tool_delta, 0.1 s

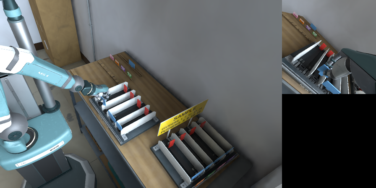R -152 794 717, 9 100 5, 79 -10 61, 0, tips 14 39 124, 24 51 125, 6 52 125. Base. Camera 948, 5 72 70, 100 -7 0

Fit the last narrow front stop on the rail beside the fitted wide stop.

R501500500500500500500t502517494i498492497m499493497 B510500501
